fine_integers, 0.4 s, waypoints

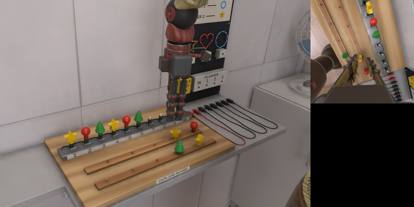R 555 173 117, 0 1 -100, 99 -11 0, 30. Camera -124 525 518, 82 -36 -45, -38 -92 5
55473,17251,11715,-23373,-20886,-125,3027

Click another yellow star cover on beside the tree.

54510,16206,10365,-24041,-20104,39,3027
